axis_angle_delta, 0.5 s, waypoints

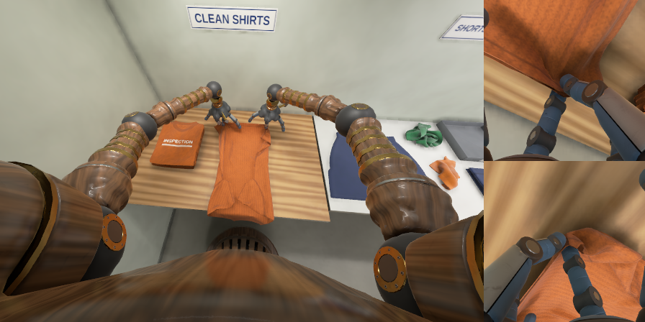R 859 -93 881, 13 2 -99, -97 23 -12, 0, tips 0 -11 182, 116 0 177, 1 7 183, -116 0 176. L 854 197 880, 12 -5 -99, -96 23 -13, 0, tips 0 6 181, 116 0 177, -3 -10 183, -127 0 172. Base. Head 5 60. Camera 107 7 1698, 49 4 -87, 9 -100 0

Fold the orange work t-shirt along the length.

right position: 2.9 -0.1 -2.8; rotation: -0.19 -0.97 -0.15 0.5; thumb: 0.0 3.2 -2.1; index: 0.1 0.0 0.0; middle: 0.0 -4.4 -3.1; ring: 0.0 0.0 0.0
left position: 2.8 0.1 -2.7; rotation: 0.12 -0.99 -0.01 1.0; thumb: 0.0 -2.8 -1.9; index: 0.0 0.0 0.0; middle: 0.2 4.6 -3.2; ring: -0.2 0.0 -0.1
base: 0.0 0.0 0.0
